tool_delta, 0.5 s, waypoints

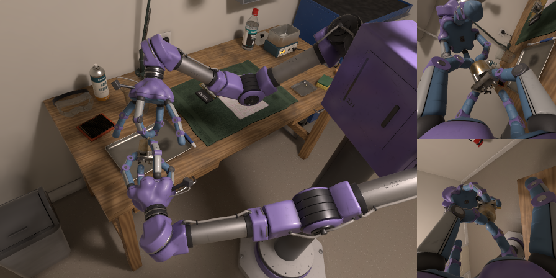R -119 699 609, -4 66 -75, 41 70 59, 2, tips 0 -11 164, 115 0 177, 0 11 164, -115 0 177. L -118 738 559, -27 0 96, 91 32 25, 38, tips 0 27 176, 60 0 179, -3 -30 178, -59 0 178. Camera 993, 8 75 66, 99 -10 0

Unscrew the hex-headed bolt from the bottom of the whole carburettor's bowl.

R499500504500500501512t500493500i514500493m500507500r486500493 L500500498500501500485t500471484i500500500m502552456r500500500
